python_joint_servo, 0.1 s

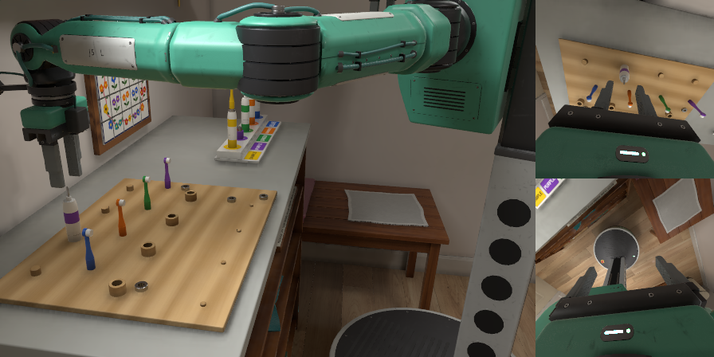R joints 117 46 -76 138 -52 97 -83, 302 -157 337, 0 0 -100, 0 -100 0, 110. L joints 87 82 -88 74 90 -90 15, 513 712 134, 0 0 -100, 38 -92 0, 42. Torso joints 651. Base. Camera -154 1152 426, 49 -79 -38, -85 -53 2
right.servo_j([2.039, 0.798, -1.319, 2.411, -0.911, 1.694, -1.443])
right.gripper.move(0.110)
left.servo_j([1.525, 1.430, -1.534, 1.300, 1.567, -1.562, 0.262])
left.gripper.move(0.042)
torso.move(0.651)
base.move(0.000, 0.000, 0.000)

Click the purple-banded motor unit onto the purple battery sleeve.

left.servo_j([1.514, 1.429, -1.537, 1.299, 1.569, -1.548, 0.261])
